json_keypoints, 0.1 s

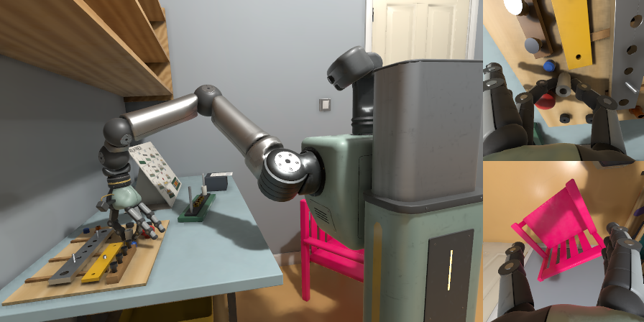R 485 -429 134, 0 0 -100, 0 100 0, 126, tips 0 -75 145, 23 74 147, 0 74 147, -23 74 147. L 246 646 35, -2 -5 -100, 45 89 -6, 16, tips 0 19 145, 23 -94 136, 0 -15 147, -23 -92 137. Base. Camera -491 492 338, 95 -26 -15, -27 -96 -6
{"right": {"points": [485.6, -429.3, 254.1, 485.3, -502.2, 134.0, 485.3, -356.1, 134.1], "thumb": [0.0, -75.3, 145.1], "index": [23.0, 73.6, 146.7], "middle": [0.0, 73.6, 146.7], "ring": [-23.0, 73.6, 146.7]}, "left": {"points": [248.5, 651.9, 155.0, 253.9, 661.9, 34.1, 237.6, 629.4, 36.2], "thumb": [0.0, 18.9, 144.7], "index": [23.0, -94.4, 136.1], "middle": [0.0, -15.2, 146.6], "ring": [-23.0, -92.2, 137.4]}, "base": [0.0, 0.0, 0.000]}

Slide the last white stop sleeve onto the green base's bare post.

{"right": {"points": [485.4, -429.2, 254.2, 485.3, -502.1, 134.1, 485.3, -356.0, 134.3]}, "left": {"points": [249.6, 650.7, 165.8, 251.7, 654.2, 45.3, 242.0, 634.8, 46.6], "thumb": [0.0, 14.6, 143.2], "index": [23.0, -92.0, 137.5], "middle": [0.0, -9.3, 144.7], "ring": [-23.0, -88.6, 139.4]}}
